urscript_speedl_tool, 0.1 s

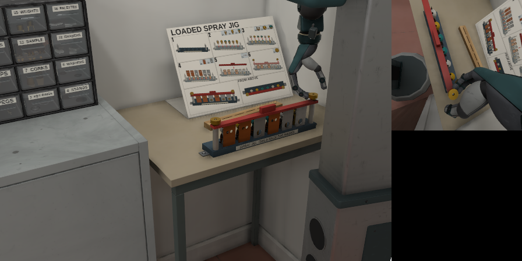R 339 427 1196, 52 80 -30, -69 60 40, 41, tips 15 20 125, 24 77 126, 6 75 126. Base. Camera 551, -1 42 91, 100 2 0

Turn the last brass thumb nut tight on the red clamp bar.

speedl(in_tool([0.000, 0.000, 0.000, 0.00, 0.00, 0.00]), a=5)
rq_move(156)
set_thumb([0.000, 0.000, 0.000])
set_index([0.000, -0.009, 0.000])
set_middle([0.000, -0.021, 0.002])
set_base([0.000, 0.000, 0.00])
